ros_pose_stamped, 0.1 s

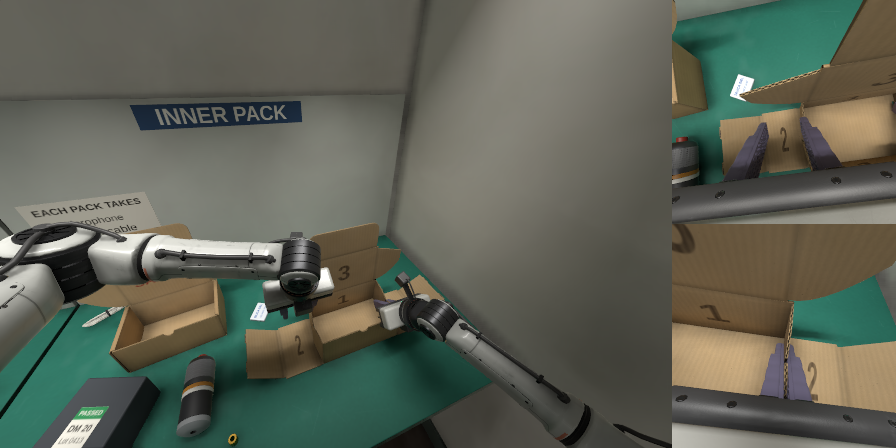R 622 -60 20, 64 35 -68, 48 -88 0, 3. L 498 152 118, 34 20 -92, 46 -89 -2, 50. Base. Camera 158 12 590, 84 11 -53, 13 -99 0
right_pose: {position: {x: 0.6215, y: -0.0603, z: 0.0201}, orientation: {x: -0.888, y: -0.226, z: -0.387, w: 0.098}}
right_gripper: {position: 0.0026}
left_pose: {position: {x: 0.4976, y: 0.1521, z: 0.1182}, orientation: {x: -0.951, y: -0.232, z: -0.194, w: 0.059}}
left_gripper: {position: 0.0501}
base: {forward: 0.0000, left: 0.0000, turn_left: 0.000}

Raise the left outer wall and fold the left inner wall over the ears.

right_pose: {position: {x: 0.6224, y: -0.0604, z: 0.0180}, orientation: {x: -0.889, y: -0.226, z: -0.388, w: 0.096}}
right_gripper: {position: 0.0000}
left_pose: {position: {x: 0.4690, y: 0.1853, z: 0.1149}, orientation: {x: -0.941, y: -0.226, z: -0.234, w: 0.089}}
left_gripper: {position: 0.0523}
base: {forward: 0.0000, left: 0.0001, turn_left: 0.000}
